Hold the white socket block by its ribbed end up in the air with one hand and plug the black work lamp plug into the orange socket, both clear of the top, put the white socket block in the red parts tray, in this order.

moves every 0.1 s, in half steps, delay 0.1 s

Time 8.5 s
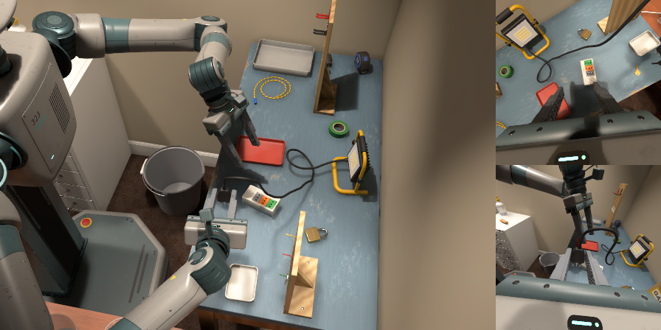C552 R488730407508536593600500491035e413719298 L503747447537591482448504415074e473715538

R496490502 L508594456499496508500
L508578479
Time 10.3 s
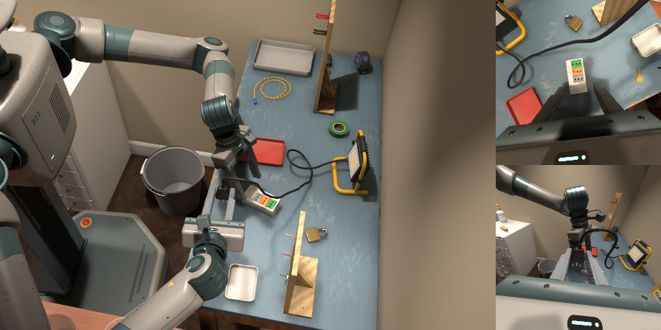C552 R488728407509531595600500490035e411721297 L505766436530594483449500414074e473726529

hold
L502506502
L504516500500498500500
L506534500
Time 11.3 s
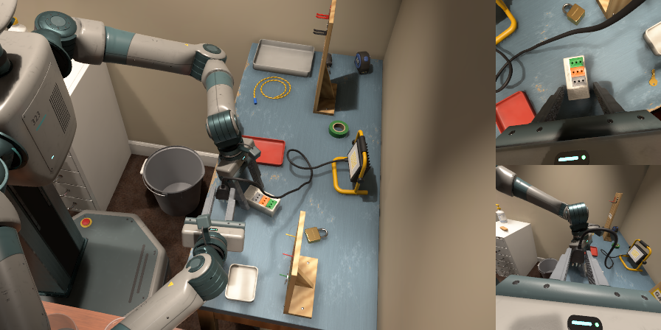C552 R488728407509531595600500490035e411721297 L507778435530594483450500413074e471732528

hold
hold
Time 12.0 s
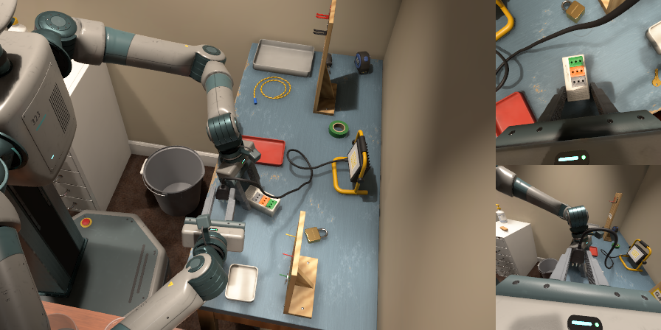C552 R488728407509531595600500490035e411721297 L507780435530594483450501413049e470733528

L498498502498500500490
L498496502500500500490
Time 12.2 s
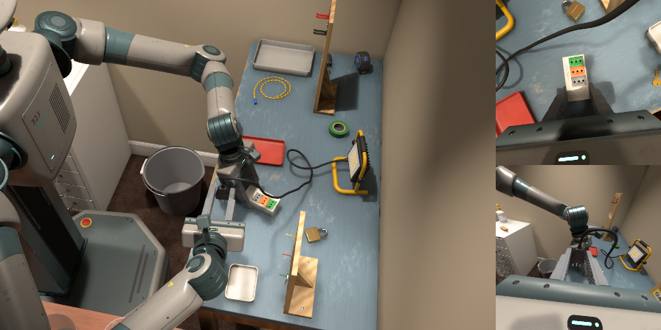C552 R488728407509531595600500490035e411721297 L507780435530594483450500413050e470733529

L498498502500500500490
hold
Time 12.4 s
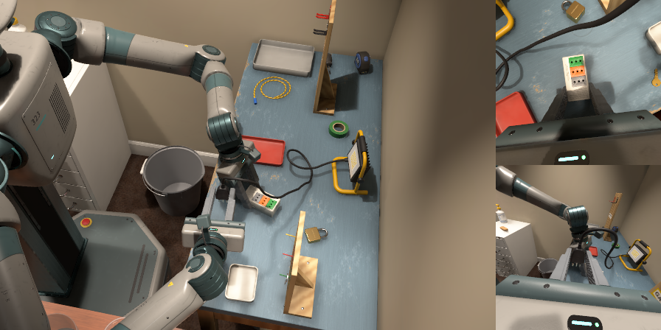C552 R488728407509531595600500490035e411721297 L507780435530594483450500413050e470733528

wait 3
L498484502500502498500
L498466502500506498500
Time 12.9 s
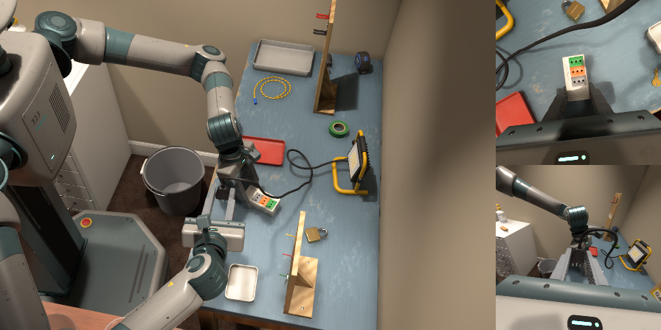C552 R488728407509531595600500490035e411721297 L507780435530594483450500413050e470733528

L496434500500514498500
L494410498500524500500
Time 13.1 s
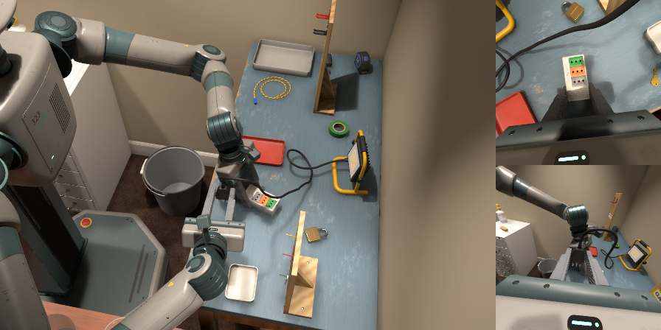C552 R488728407509531595600500490035e411721297 L507778435531594483449501414050e471732529

L488408495500534500500
L483422491500542502500
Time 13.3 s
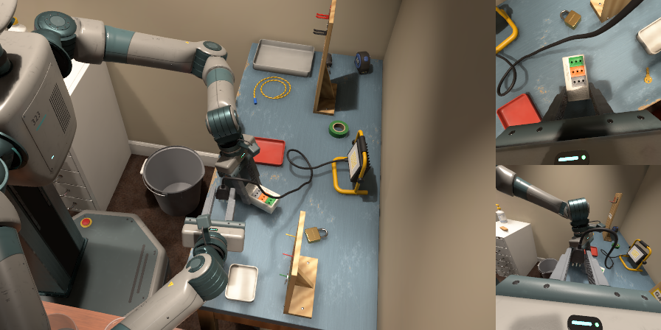C552 R488728407509531595600500490035e411721297 L507772435530594481444501417050e472728529

L477446488500548500500
L473464486498550500500
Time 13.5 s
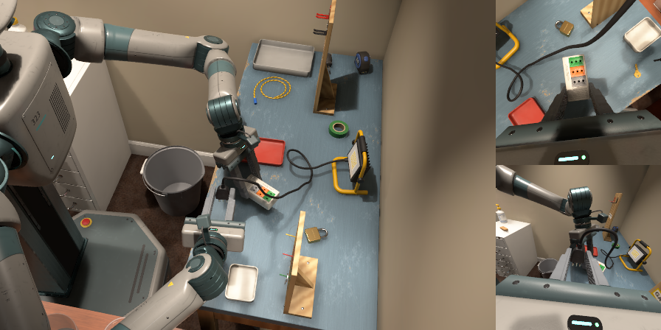C552 R488728407509531595600500490035e411721297 L506765434527594478435501424050e473724530

L471476486498550500500
L471484486498548500500
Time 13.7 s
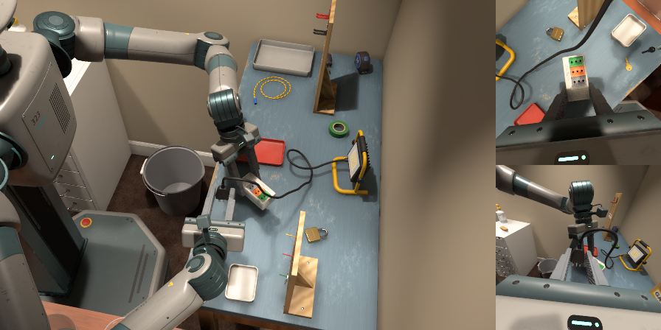C552 R488728407509531595600500490035e411721297 L503761433523594473423501437050e474721531

L471486486500548500500
L471486486500550500500
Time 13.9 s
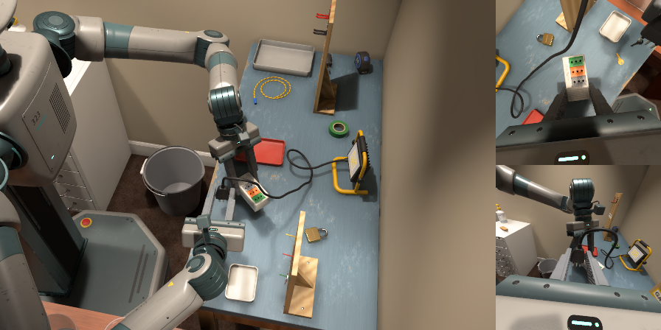C552 R488728407509531595600500490035e411721297 L502760432520594471416500445050e474721531

L471486486500550500500
L471486486498550500500
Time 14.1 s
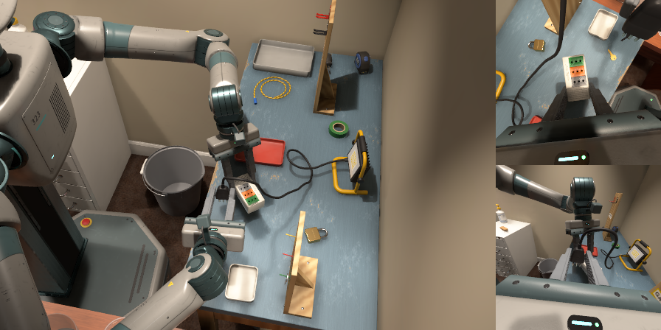C552 R488728407509531595600500490035e411721297 L499759430515594469409501457050e474720531

L469486487498548500500
R498498504 L469486489500548500500
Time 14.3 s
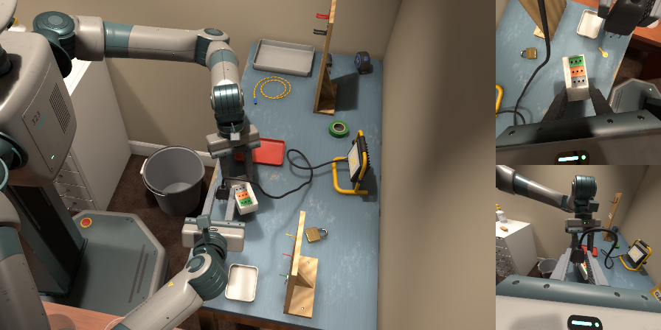C552 R488728407509531595600500490035e411721297 L497758429511594466404501471050e474719531

R499504512504500498500 L471486490500546500500
R498510520506500498500 L473488490500544500500
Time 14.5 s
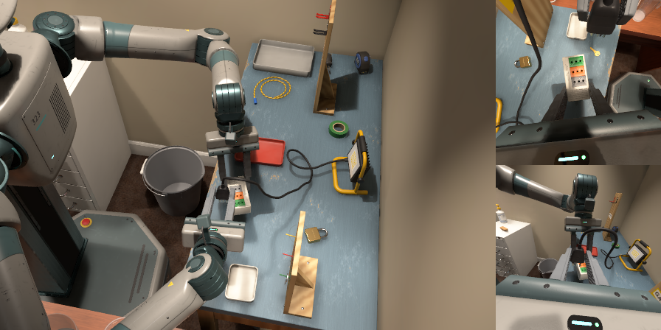C552 R488728407509531595600500490035e411721297 L495757428506593465401501485050e474719531

R501522534510500499500 L479490492500534500500
R502528544512500499500 L484492497500524500500
